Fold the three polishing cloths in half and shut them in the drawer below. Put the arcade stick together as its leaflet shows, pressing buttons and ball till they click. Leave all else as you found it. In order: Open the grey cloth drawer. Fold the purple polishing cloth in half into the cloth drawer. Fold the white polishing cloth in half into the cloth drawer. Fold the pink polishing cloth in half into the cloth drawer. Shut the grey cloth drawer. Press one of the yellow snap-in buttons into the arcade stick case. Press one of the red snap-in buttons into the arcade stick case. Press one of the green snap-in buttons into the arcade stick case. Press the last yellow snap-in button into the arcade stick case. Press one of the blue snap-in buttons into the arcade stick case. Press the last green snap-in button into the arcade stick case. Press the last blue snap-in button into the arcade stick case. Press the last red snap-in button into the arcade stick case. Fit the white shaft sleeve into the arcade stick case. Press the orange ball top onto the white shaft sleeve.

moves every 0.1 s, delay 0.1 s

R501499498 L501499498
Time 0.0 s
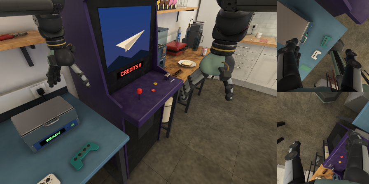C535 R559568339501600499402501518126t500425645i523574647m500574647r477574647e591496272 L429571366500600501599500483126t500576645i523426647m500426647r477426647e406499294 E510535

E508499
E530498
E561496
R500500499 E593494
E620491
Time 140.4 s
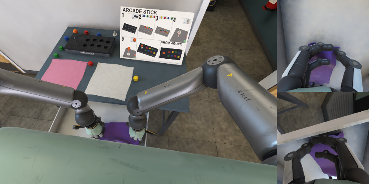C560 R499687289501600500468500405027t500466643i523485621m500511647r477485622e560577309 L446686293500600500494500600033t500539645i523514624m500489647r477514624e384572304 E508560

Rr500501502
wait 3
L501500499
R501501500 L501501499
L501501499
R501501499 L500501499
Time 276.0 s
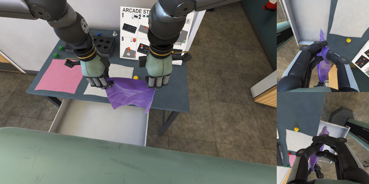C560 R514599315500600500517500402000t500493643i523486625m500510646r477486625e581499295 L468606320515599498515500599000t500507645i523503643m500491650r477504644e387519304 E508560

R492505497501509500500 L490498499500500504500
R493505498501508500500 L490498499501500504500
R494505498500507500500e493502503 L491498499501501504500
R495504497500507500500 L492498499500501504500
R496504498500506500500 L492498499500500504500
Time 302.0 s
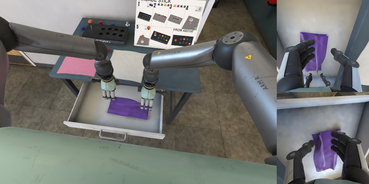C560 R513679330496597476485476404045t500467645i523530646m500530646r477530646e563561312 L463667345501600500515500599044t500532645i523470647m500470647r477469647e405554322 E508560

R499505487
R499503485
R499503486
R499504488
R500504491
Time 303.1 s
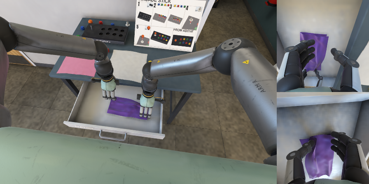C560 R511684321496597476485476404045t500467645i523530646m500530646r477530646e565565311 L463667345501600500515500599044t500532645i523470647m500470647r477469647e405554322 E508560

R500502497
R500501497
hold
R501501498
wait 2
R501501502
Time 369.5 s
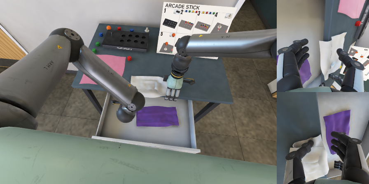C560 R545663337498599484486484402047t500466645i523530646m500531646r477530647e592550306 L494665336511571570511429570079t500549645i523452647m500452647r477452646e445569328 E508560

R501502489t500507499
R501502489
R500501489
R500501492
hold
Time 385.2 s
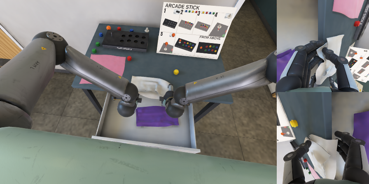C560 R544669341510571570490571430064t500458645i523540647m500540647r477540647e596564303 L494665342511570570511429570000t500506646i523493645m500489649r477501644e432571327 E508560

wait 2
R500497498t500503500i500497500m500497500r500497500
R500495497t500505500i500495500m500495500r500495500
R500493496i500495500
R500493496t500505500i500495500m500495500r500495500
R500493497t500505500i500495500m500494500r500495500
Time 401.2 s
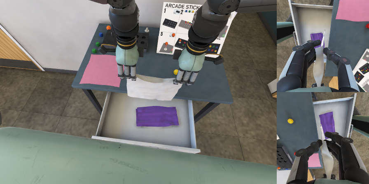C560 R543605325500600500486500401000t500490645i523514647m500507645r477515647e604510290 L491605332501600500515500599000t500509645i523486647m500492646r477486646e422509319 E508560

hold
hold
hold
hold
hold
hold
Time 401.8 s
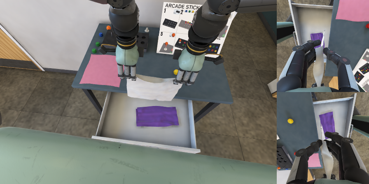C560 R543605325500600500486500401000t500490645i523514647m500507645r477515647e604510290 L491605332501600500515500599000t500509645i523486647m500492646r477486646e422509319 E508560

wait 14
R501501496 L502501496
R503502494 L503502493
R504503492 L505503491
R505504490 L506503490
R507505488 L507504489
R508505487 L507505487
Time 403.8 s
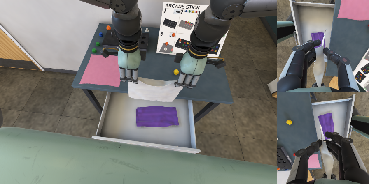C560 R544607322500600500486500401000t500490645i523514647m500507645r477515647e606511289 L493607329500600500515500599000t500509645i523486647m500492646r477486646e424510320 E508560

R508506485 L508507484
R509507483 L509507483
R511508482 L510508482
R512509480 L511509480e516502503
R512509479e513504490 L512509479
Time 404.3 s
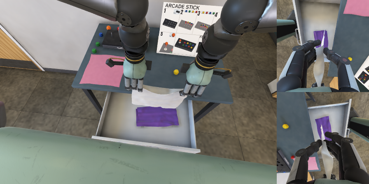C560 R549611314500600500486500401000t500490645i523514647m500507645r477515647e613514285 L498611321501600500515500599000t500509645i523486647m500492646r477486646e429512322 E508560

R512509478 L513509478
R511510478 L511510478
R509510478 L509510478
R507509479 L507510478
R506508481 L506508481
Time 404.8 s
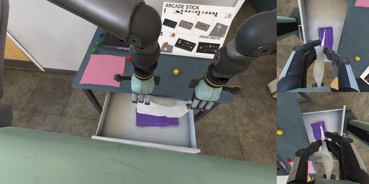C560 R556617302500600500486500401000t500490645i523514647m500507645r477515647e620517279 L505616309500600500515500599000t500509645i523486647m500492646r477486646e438514324 E508560

R503506485 L503506485
R501504489 L502504490
R498504491499499500500e508525503 L501503492500500500500
R499503492499500500500e515551504 L500503491
R503502495e512545501 L501503490
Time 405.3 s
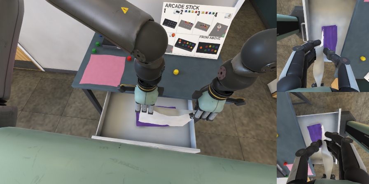C560 R558620295500600500487499401000t500490645i523514647m500507645r477515647e626530278 L507620302500600500515500599000t500509645i523486647m500492646r477486646e445516325 E508560

R503500498e504521500 L502504489
L501503491
hold
L498500498
hold
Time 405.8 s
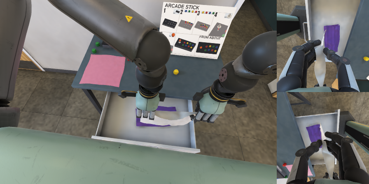C560 R558621294500600499486499401000t500490645i523514647m500507645r477515647e627535278 L508621298501600500515500599000t500509645i523486647m500492646r477486646e447517325 E508560

hold
L499499499
hold
R498499499
hold
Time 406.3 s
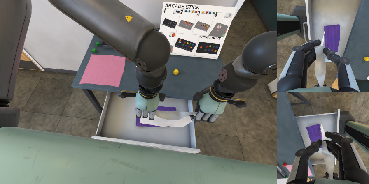C560 R558621294500600499486499401000t500490645i523514647m500507645r477515647e627535278 L508622298500600500515500599000t500509645i523486647m500492646r477486646e447517325 E508560

hold
hold
R499500500 L499500499
R499505502e498499502 L499506501
R500511504501500500500e496496502 L500511504
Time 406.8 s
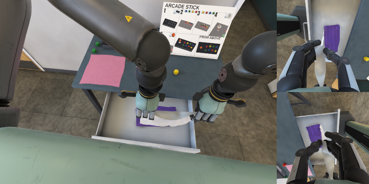C560 R558621294500600499486499401000t500490645i523514647m500507645r477515647e626535279 L508622298500600500515500599000t500509645i523486647m500492646r477486646e447518325 E508560

R500513507e495495503 L500513507
R500512508e496493503 L500513509501500500500
R500510510501500500500e495492504 L500511511
R501508513502500500500e496493503 L501508513502500499500
R501507515502500499500e496497505 L501507514502500499500
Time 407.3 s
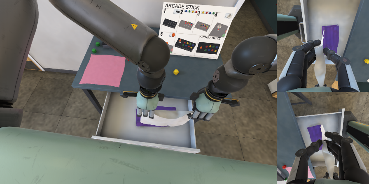C560 R559628298500600500486500401000t500490645i523514647m500507645r477515647e625532280 L508629303500600500515500599000t500509645i523486647m500492646r477486646e448522326 E508560

R501506514502500499500e496502505 L501506514502500500500
R501505515502500500500 L501506515502500500500
R502505516502501500500 L501506515502500499500
R502506515502500500500 L502506515502500499500
R501506514502500500500 L501506515502500500500
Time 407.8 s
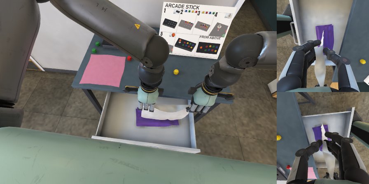C560 R560631307501600504485504401000t500490645i523514647m500507645r477515647e623532282 L510632311501600504515496599000t500509645i523486647m500492646r477486646e447524327 E508560

R501506514503500499500 L501507515502500500500
R501507515 L501507514502500499500
R501508514502500500500 L501508514503500499500
R501509513503500500500 L500510513503500500500e504504501
R501510512504500499500 L501511512503500500500e505504501
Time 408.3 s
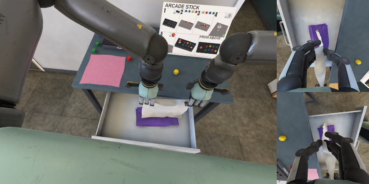C560 R561636316501600507486507401000t500490645i523514647m500507645r477515647e622535284 L511636320502600508515492599000t500509644i523486647m500492646r477486646e448527328 E508560

R501511511504500499500 L502511511503500499500
R501511512503500500500 L501511511503500499500
R501511512503500500500 L500511512504500499500
R501511512503500499500 L500511512
R501510511503500499500 L501511512503500499500
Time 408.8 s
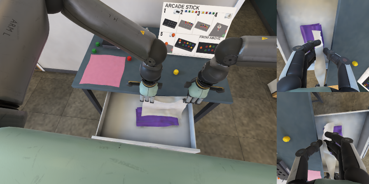C560 R563643324502599513486513402000t500490645i523514647m500507645r477515647e620540286 L512644328502599514515486598000t500509644i523486647m500492646r477486646e450532328 E508560

R500509510503500500500 L501510510503500500500
R500508508503501500500 L500508508503500500500
R500504505 L500504504
hold
R499499499 L499499499
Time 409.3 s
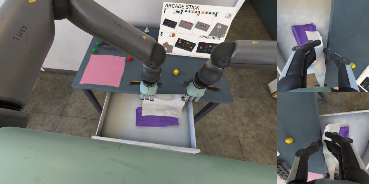C560 R563647328503598517485517403000t500490645i523514647m500507645r477515647e620543287 L513648332503598517514482597000t500509645i523486647m500492646r477486646e451534329 E508560

hold
hold
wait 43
R499506500502500500500 L499505502502500499500
R499512501503500499500 L499511505504500499500
R500515501504500499500 L499515507504500500500
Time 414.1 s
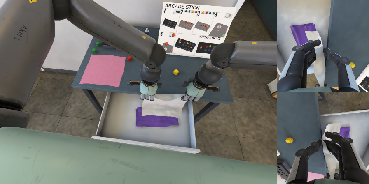C560 R563649329502598518485519403000t500490645i523514647m500507645r477515647e620543287 L513649333503598518514481597000t500509645i523486647m500492646r477486646e451535329 E508560

R500516502505500499500 L499515507504500500500
R500517501505500499500 L500515505505500499500
R499516500505500500500 L499516503505500499500
R499516499505500500500 L499516501505500499500
R499517499504500499500 L499516499505500499500e508512500
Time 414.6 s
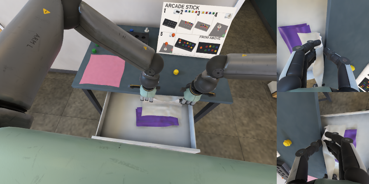C560 R563658330504596526486527405000t500490645i523514647m500507645r477515647e620550287 L513658337504596526514473595000t500509645i523486647m500492646r477486646e454541329 E508560

R499517499504500499500 L499517499504500499500
R499517499504500499500 L499517498504500499500e501520501
R499517496503500499500 L498517496e496526500
R498514495502500500500 L498515494502501500500
R498514492 L498514492
